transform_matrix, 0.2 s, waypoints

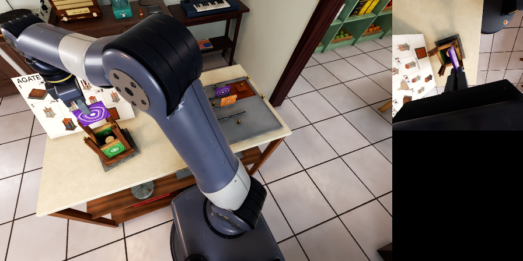R 452 342 339, -1 4 -100, -97 -24 0, 4. Base. Camera 7 132 757, 52 -18 -84, -33 -94 0
matrix: 0.242 -0.970 -0.008 0.452 -0.970 -0.242 0.039 0.342 -0.039 -0.002 -0.999 0.339; gripper: 0.004
base: 0.000 0.000 0.000

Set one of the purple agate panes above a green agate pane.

matrix: 0.250 -0.968 -0.006 0.447 -0.967 -0.250 0.046 0.359 -0.046 -0.006 -0.999 0.315; gripper: 0.000
